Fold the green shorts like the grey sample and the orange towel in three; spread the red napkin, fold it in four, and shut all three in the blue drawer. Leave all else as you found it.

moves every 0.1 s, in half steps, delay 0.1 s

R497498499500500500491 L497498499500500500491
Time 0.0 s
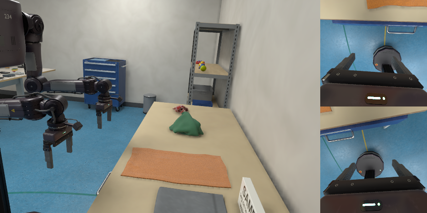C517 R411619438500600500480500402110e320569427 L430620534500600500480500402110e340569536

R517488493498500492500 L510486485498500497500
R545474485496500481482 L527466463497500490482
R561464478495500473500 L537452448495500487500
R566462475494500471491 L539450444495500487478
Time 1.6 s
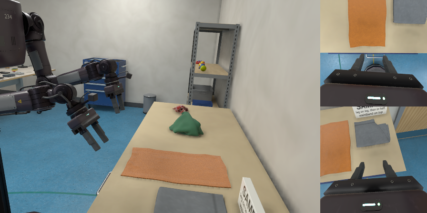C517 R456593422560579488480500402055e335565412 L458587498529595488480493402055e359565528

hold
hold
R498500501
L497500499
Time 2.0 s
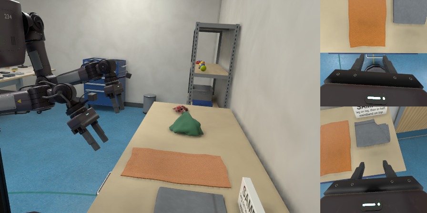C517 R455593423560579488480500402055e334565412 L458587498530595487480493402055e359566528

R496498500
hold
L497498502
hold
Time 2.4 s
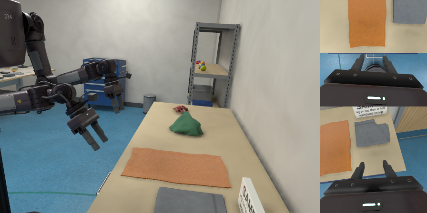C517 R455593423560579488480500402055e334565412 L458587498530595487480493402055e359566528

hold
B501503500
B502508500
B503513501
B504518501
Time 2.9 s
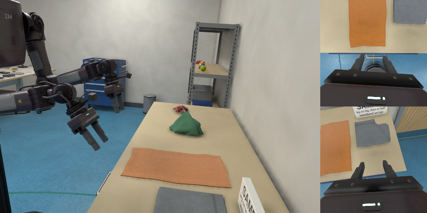C517 R456593423560579488480500402055e335565413 L458587499530595488480494402055e360566529

B505523501
B506529502
B507533502
B508537502
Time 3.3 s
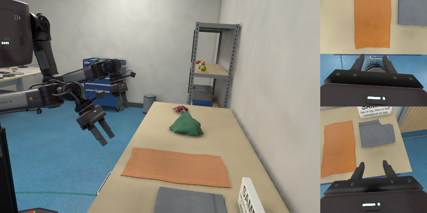C517 R460593434560579488481500402055e339565423 L463587510530595488480494402055e363566539

B509541502
B510545502
B511548502
B512551503
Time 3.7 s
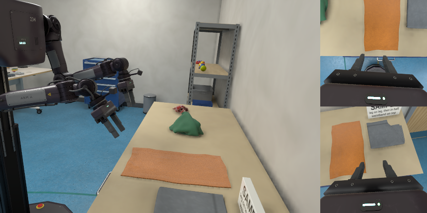C517 R468593452560579489481500402055e347565440 L470587527530595488481494402055e371566556

B512555503
B513558503
R498498504 B514560503
B514561503
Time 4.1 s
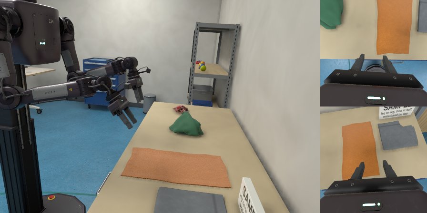C517 R478593476560579489482500402055e358565463 L480587552530595488481494402055e380566580

B514563503
B514565504
B514566504
B515566503
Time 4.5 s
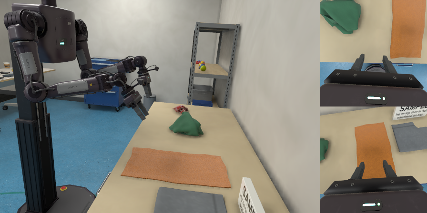C517 R490593504560579490483500401055e370565490 L491587580530595488483494402055e391566607

B515566503
B514566503
B514564503
B514563504
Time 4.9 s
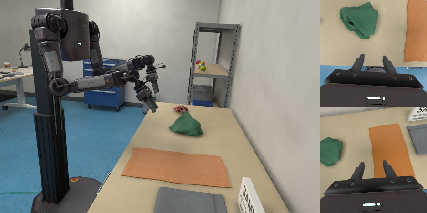C517 R502593534560579490484500401055e382565518 L502587610530595489483493402055e402566635

B514562504
B514560503
B513557503
B512555503
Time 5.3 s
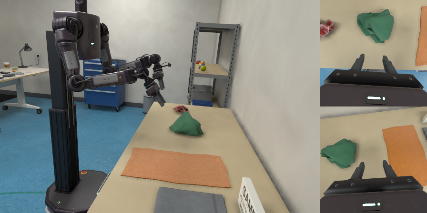C517 R513593563560579491485500401055e393565545 L512587638530595489484493401055e412566662

B511552502
B511549502
B510545503
B509541502
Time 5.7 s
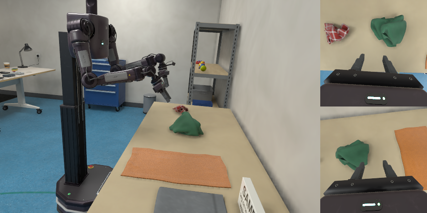C517 R522593586560579491486500401055e402565568 L521587662530595489485493401055e420566685

B508536502
B507532502
B506528501
B506523501
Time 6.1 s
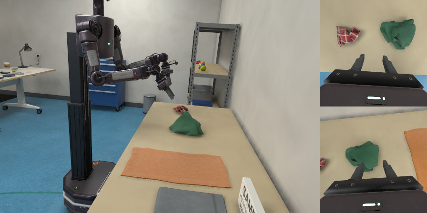C517 R529593604560579492487500401055e409565584 L527587679530595489486493401055e426566702

B505518501
B503513501
B501508500
hold
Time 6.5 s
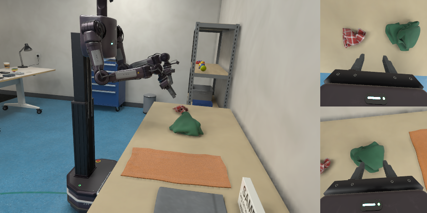C517 R532593612560579492487500401055e412565592 L530587688530595489486493401055e429566710

hold
hold
hold
hold
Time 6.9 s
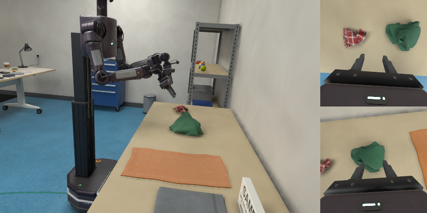C517 R532593612561579492487500401055e412565593 L529587688531595490486494401055e429566711

hold
hold
hold
hold
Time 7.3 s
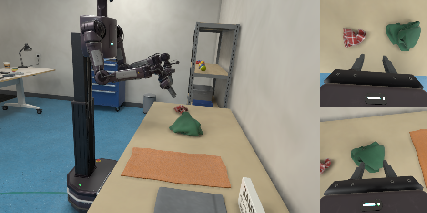C517 R532593612561579492487500401055e412565593 L530587688531595489486493401055e429566711

hold
hold
B506498500
B517495499
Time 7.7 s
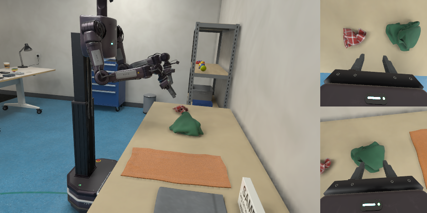C517 R532593612561579492487500401055e412565593 L530587688531595490486493401055e429566711

B527492499
B535490499
B539489498
B539488498
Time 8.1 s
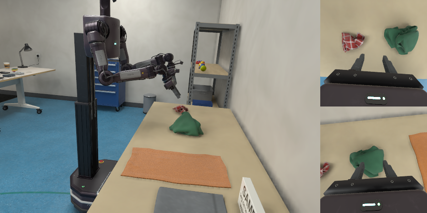C517 R542593608561579492487500401055e423565589 L539587684531595489486493401055e439565706

B534490499
B526492499
B515495499
hold
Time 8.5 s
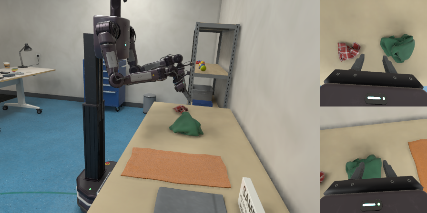C517 R557594600560579492486500401055e436565582 L556587675530595489485494401055e454566699

hold
hold
hold
hold
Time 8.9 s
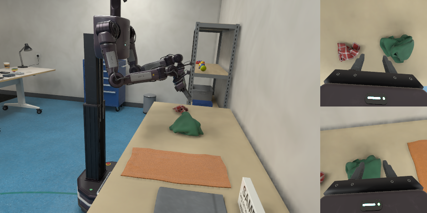C517 R556593600561579491486500401055e437565581 L554587675531595489485493401055e454566699

hold
hold
hold
hold
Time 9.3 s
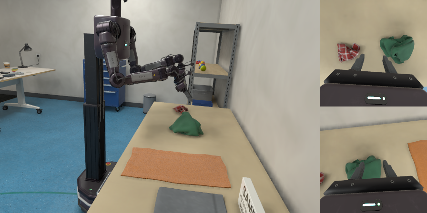C517 R558594599560579491486500401055e437565581 L556587675530595489485493401055e455566699

hold
R498500501 L498500501
R500510500e506510503 L500510500e506510499
R500524500e505526504 L500526500e506526499
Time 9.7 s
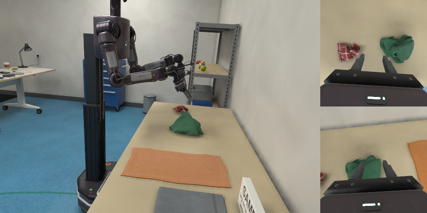C517 R557593600561579491486500401055e437565581 L555587675530595489485493401055e455566699

R498538501e504538502 L498538501e504538500
R498548501e503540501 L498546501e502540499
R497546499e503540501 L497546499e502540499
R496542500e504540502 L497542499e502540499
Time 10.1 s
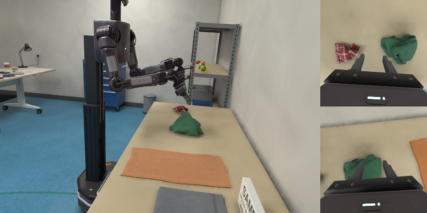C517 R558602600561579491486500401055e437573581 L556596675530595489485494401055e455573699

R497540499e504540502 L498540501e504540500
R498538501e504540502 L498538501e504540500
R498538501e504540502 L497536499e504540500
R498538501e504540502 L497536499e504540500
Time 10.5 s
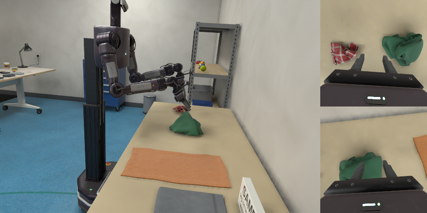C517 R557612599561579491486500401055e437582581 L556605675530595489485493401055e455582699

R497530499e505540501 L498532501e506538499
R497516499e506530503 L498518501e508528498
hold
hold
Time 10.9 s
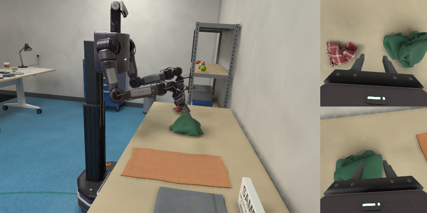C517 R557618599560579491486500401055e437590581 L556612675530595489485493401055e455591699

hold
hold
hold
R483506498506500510500 L490510483498488508500
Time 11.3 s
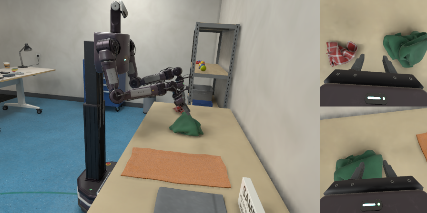C517 R557618599561579491486500401055e437590581 L556612675531595489485493401055e455591699

R468514493510500522503 L481520465496478514503
R463516492513500527500 L480524458496474516500
R461516493513500527500 L480524458496474516500
R461516493513500527500 L479524457496474516500
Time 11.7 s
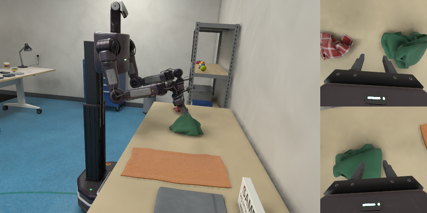C517 R552621598549587497486505401055e437592590 L553616669523597491500491400055e457590698

R461516493512500528500 L479524457496474516500
R462514495511498526500 L479522457496474516500
R462514495512498525500 L479524457496474516500
R464514494512500525500 L479524457496474516500
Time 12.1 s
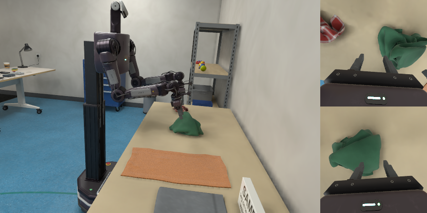C517 R544624597531595506485511402058e438591600 L549621659512599491521489403058e460589695

R476508495507500517503 L481520460496476516503
L487512478497486511500
R496498500 L493502492
hold
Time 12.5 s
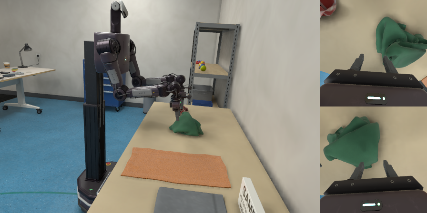C517 R539627596519597513484516403058e441590604 L545626651503599490538490408058e461587691

L499498503499500498500
hold
hold
hold
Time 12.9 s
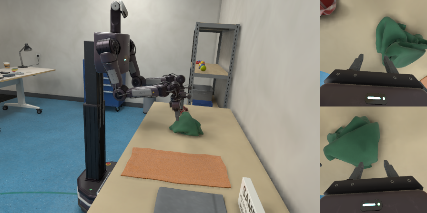C517 R539627596519597512484515403061e440590604 L545626651503599490538489408061e461587691

hold
hold
hold
R499498503
hold
R498498501
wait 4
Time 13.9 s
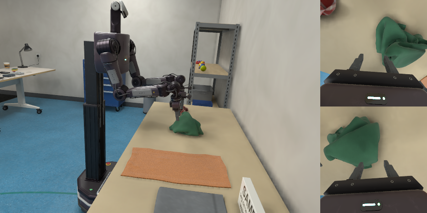C517 R539626596519597512484515403061e441590604 L545626651503599490538489408061e461587691

Le515494503
hold
Le519492501
hold
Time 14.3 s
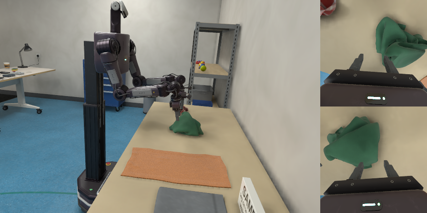C517 R539627596519597512484515403061e441590604 L545626651503599490538489408061e463587691

Le514492496
hold
hold
hold
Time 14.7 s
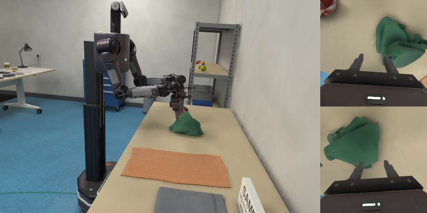C517 R539627596519597512484515403061e441590604 L545626651503599490538489408061e465586692

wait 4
R497526502493502504494
R497554502484504509489
R496560500481504511500
R495554499483504507500
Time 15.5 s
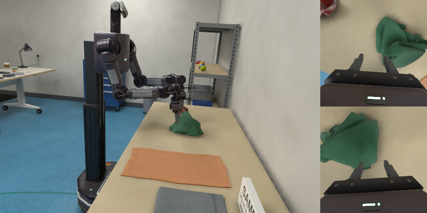C517 R539633596515599506482509402061e440591599 L545626651503599490538489408061e465586692

R495550499490502503500
R497544499
R498538501
R498534501
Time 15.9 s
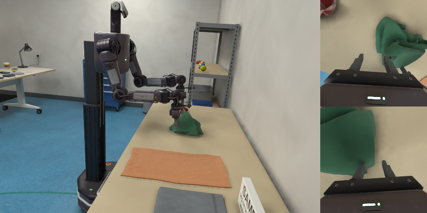C517 R538644596511599498480500402050e441590594 L545626651503599490538489408061e465586692

R498530501
R498526501
R498514501
hold
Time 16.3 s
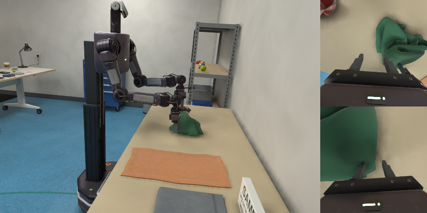C517 R538652596511599498480501402050e441590593 L545626651503599490538489408061e465586692

hold
hold
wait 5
R498500501
R498502501
